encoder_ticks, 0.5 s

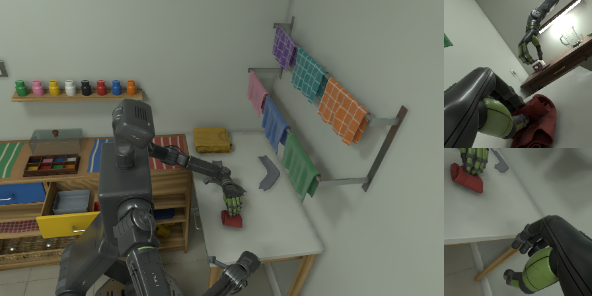R joints 51 80 -73 118 85 -23 -14, 429 -250 266, 19 18 -97, 68 68 26, 34, tips 15 22 124, 22 71 125, 4 71 125, -13 72 122, -28 74 109. L joints 36 34 -49 67 139 -66 -101, 469 75 208, 1 -74 -67, -2 67 -74, 2, tips 14 -34 125, 20 -52 126, 3 -50 127, -13 -47 122, -28 -49 110. Torso joints 426. Base. Camera 68 -898 1383, 25 76 -60, 97 -24 10
2630,2959,1221,3392,3016,1784,1890,34,15,22,124,22,71,125,4,71,125,-13,72,122,-28,74,109,2460,2430,1487,2810,3630,1292,899,2,14,-34,125,20,-52,126,3,-50,127,-13,-47,122,-28,-49,110,426,0,0,2048

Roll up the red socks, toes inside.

2630,2959,1221,3392,3016,1784,1890,34,15,22,124,21,71,125,4,71,125,-13,72,121,-27,73,109,2460,2438,1484,2826,3622,1306,908,12,15,-33,124,21,-62,125,4,-63,125,-13,-61,121,-28,-62,110,426,0,0,2048
